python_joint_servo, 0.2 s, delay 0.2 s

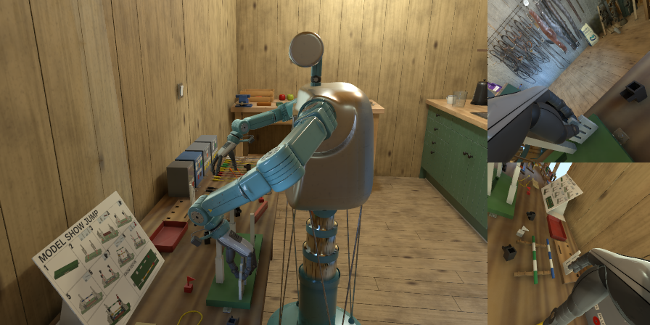R joints 46 67 -60 112 70 -45 -4, 441 -259 163, 0 0 -100, 71 70 0, 96, tips 15 -12 123, 21 101 126, 4 105 125. L joints 64 72 -95 94 92 -92 -161, 261 460 90, -3 -2 -100, 100 -3 -3, 3, tips 15 -37 124, 21 -55 125, 4 -55 125. Torso joints 364. Base. Camera 118 1381 725, 13 -94 -30, -99 -14 -1
right.servo_j([0.806, 1.163, -1.046, 1.953, 1.228, -0.789, -0.072])
right.gripper.move(0.096)
right.move_thumb(0.015, -0.012, 0.123)
right.move_index(0.021, 0.101, 0.126)
right.move_middle(0.004, 0.105, 0.125)
left.servo_j([1.114, 1.264, -1.651, 1.634, 1.610, -1.613, -2.806])
left.gripper.move(0.003)
left.move_thumb(0.015, -0.037, 0.124)
left.move_index(0.021, -0.055, 0.125)
left.move_middle(0.004, -0.055, 0.125)
torso.move(0.364)
base.move(0.000, 0.000, 0.000)

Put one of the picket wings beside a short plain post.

right.servo_j([0.852, 0.966, -1.010, 1.839, 1.022, -0.903, 0.334])
right.gripper.move(0.067)
right.move_thumb(0.016, 0.008, 0.124)
right.move_index(0.021, 0.089, 0.125)
right.move_middle(0.004, 0.084, 0.125)
left.gripper.move(0.008)
left.move_thumb(0.015, -0.035, 0.124)
left.move_index(0.021, -0.057, 0.126)
left.move_middle(0.004, -0.057, 0.125)
